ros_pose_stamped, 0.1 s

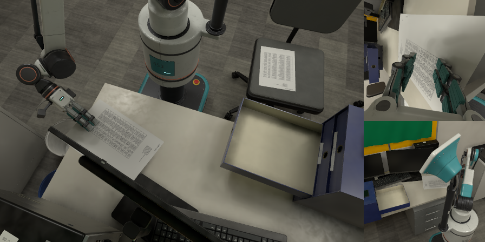R 554 -132 39, 22 79 -57, -15 -55 -82, 50. Camera 791 285 865, -40 -10 -91, -31 95 3
pose: {position: {x: 0.5544, y: -0.1322, z: 0.0387}, orientation: {x: -0.878, y: 0.120, z: -0.064, w: 0.459}}
gripper: {position: 0.0496}

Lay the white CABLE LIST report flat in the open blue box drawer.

pose: {position: {x: 0.5467, y: -0.1587, z: 0.0392}, orientation: {x: -0.879, y: 0.120, z: -0.062, w: 0.457}}
gripper: {position: 0.0497}
